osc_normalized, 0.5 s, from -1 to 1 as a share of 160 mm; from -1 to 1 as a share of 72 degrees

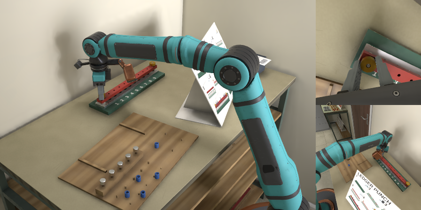R 856 139 70, 0 -1 -100, 69 -73 1, 29. Base. Camera -144 1001 878, 53 -65 -55, -78 -63 0

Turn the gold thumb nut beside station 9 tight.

[0.000, 0.000, 0.000, 0.002, 0.003, 0.147, 0.29, 0.000, 0.000, 0.000]
